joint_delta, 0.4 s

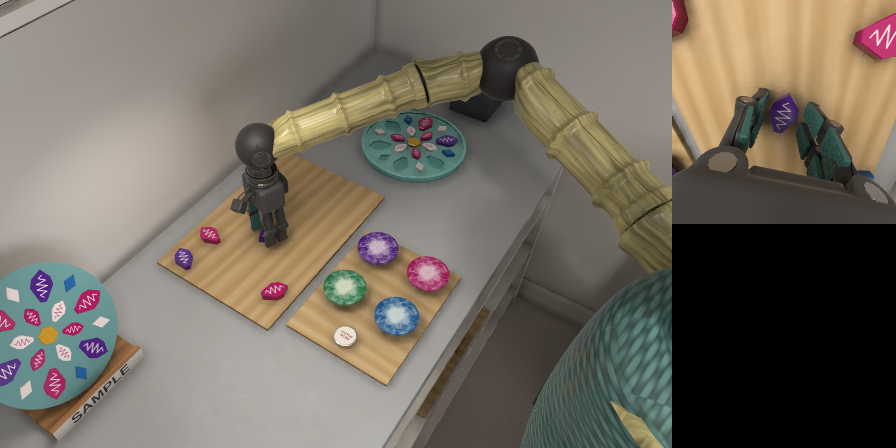R joints 103 23 68 83 105 75 -21, 841 -30 835, -1 0 -100, 97 -23 -1, 47. Torso joints 541. Base. Camera 142 542 1823, 45 -51 -74, -75 -66 0

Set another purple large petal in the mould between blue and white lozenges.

R500501500501500500500455 B500500500
